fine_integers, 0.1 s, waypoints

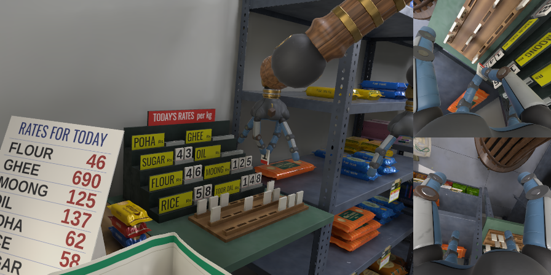R 399 79 181, 0 0 -100, 0 100 0, 195, tips 0 -110 179, 109 0 179, 0 109 179, -109 0 179. L 647 417 179, 0 -1 -100, -43 90 -1, 3, tips 0 11 179, 127 0 171, 0 -11 180, -130 0 170. Base. Camera -397 847 436, 96 -20 -20, -19 -98 7
39929,7902,18074,-5,-31396,38,19540,0,-10957,17894,10937,1,17900,3,10938,17899,-10937,2,17900,64728,41746,17940,6981,-30630,134,253,0,1127,17938,12677,-3,17140,-7,-1086,17976,-13045,-5,16974,0,0,0

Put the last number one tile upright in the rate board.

39964,7975,18035,-7,-31407,19,19540,0,-10955,17894,10936,1,17900,3,10935,17901,-10935,2,17900,66624,44111,18956,14832,-27704,-28,0,0,594,17664,12666,-2,17150,-7,-203,17489,-12989,-5,17011,2,-6,0
